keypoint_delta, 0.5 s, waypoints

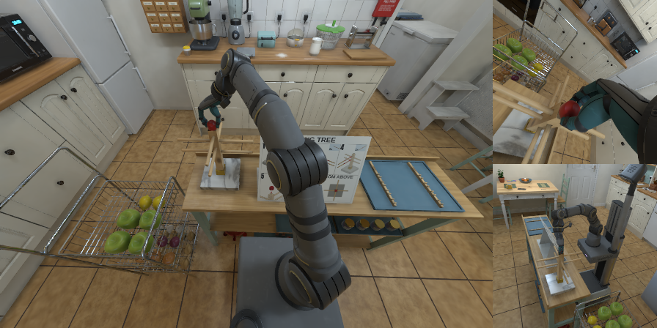R -122 369 474, 5 100 -5, -95 6 29, 26, tips 13 19 105, 18 58 105, 4 57 105. Base. Camera 686, 0 78 62, 100 0 0

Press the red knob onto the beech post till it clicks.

R500500500510499497491501503t500495500i500506500m500505500
